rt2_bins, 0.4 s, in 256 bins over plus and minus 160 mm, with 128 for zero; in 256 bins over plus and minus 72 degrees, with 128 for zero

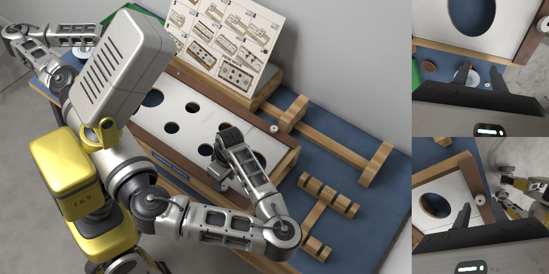R 316 -153 1001, 0 0 -100, -97 -23 0, 45. L 243 358 994, 0 -1 -100, -94 -34 0, 45. Base. Camera -150 -693 2208, 34 47 -81, 84 -55 3

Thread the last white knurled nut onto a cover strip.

0 128 128 128 128 128 128 150 78 178 107 128 128 157 151 128 128 128
